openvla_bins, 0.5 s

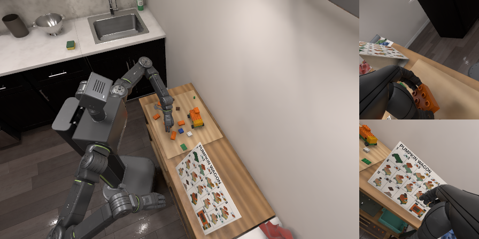R -124 363 856, -2 55 84, 94 -26 20, 81, tips 13 -10 103, 18 89 104, 3 90 105, -11 90 102, -24 88 86. L -88 56 1358, -2 55 84, -15 -83 54, 42, tips 13 -11 105, 20 -66 105, 5 -66 105, -8 -34 49, -18 -33 45. Base. Camera 2068, 2 -55 -83

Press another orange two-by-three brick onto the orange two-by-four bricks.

128 128 128 128 128 128 255 128 128 128 128 128 128 128 128 128 128 128 128 128 128 128 196 74 137 128 121 119 88 128 128 128 128 128 128 128 128 128 127 127 128 128 127 128 128 128 128
